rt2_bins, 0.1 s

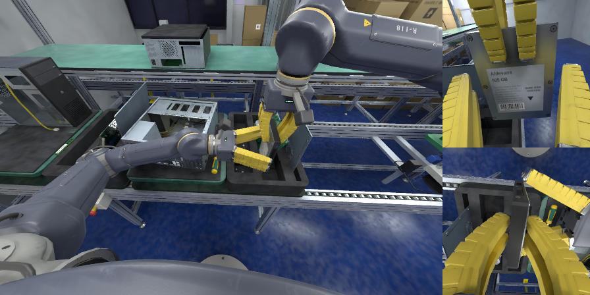R 429 -91 1191, 0 1 -100, -7 100 1, 18. L 430 -87 1147, 9 -100 0, -100 -9 0, 110. Camera 99 10 1484, 67 9 -74, 14 -99 0

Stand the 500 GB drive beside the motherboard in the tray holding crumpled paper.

0 128 128 128 128 128 128 246 129 143 128 130 133 132 0
